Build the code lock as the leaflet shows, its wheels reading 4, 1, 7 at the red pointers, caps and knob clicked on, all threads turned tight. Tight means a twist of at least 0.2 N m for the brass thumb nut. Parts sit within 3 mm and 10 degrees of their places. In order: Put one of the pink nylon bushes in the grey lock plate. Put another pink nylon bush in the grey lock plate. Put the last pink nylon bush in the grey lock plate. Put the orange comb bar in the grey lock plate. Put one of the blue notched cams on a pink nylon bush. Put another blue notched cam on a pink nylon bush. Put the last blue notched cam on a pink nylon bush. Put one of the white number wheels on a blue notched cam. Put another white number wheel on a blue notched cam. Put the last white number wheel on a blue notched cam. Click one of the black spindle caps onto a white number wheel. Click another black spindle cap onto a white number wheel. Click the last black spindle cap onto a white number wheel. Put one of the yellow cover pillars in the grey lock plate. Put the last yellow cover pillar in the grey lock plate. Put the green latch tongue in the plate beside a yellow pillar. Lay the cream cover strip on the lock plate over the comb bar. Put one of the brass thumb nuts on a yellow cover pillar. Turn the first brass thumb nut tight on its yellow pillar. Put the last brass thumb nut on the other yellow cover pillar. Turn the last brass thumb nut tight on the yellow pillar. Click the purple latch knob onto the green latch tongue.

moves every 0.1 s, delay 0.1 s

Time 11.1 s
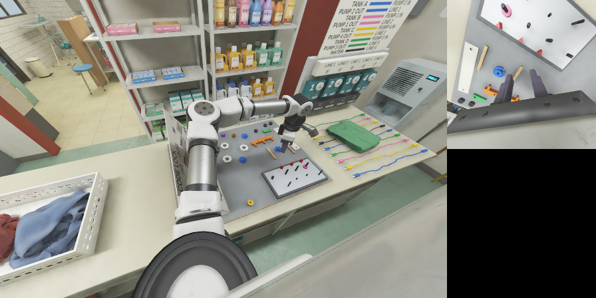C546 R569629374505600502460503408036e486563337

R454492519499475498500
R455491519499474497500
R455491519499474497500
R455491519499475498500
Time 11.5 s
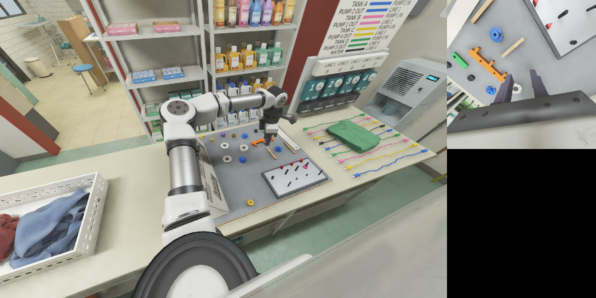C546 R550625382508600503497503400036e470560334

R455491519498475498500
R455491518498474497500
R454491519498474497500
R454491519498475497500
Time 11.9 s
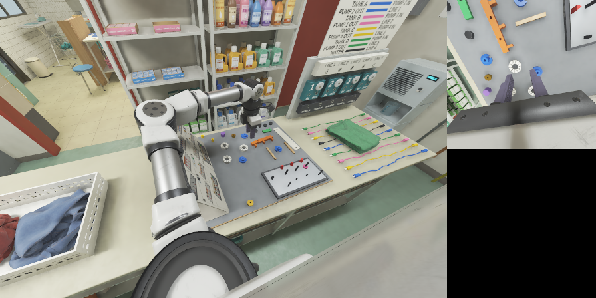C546 R531622390511599504534500406036e458558329

R455491519498475498500
R455491519498475498500
R455491519498475497500
R454492519497475497500
